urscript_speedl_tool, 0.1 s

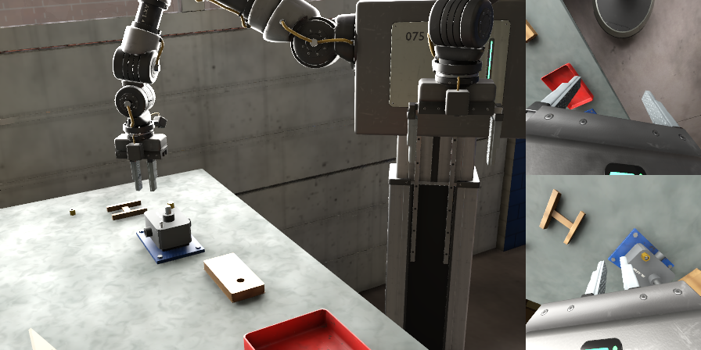R -299 504 1312, 0 100 0, 98 0 -20, 25. L 289 318 907, 0 100 0, 97 0 -22, 110. Base. Camera 619, -2 35 94, 100 4 0

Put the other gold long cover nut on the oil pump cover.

speedl(in_tool([0.094, -0.248, 0.050, -0.01, 0.00, -1.02]), a=5) # right
rq_move(196) # right
speedl(in_tool([0.000, 0.000, 0.000, 0.00, 0.00, 0.00]), a=5) # left
rq_move(0) # left
set_base([0.000, 0.000, 0.00])
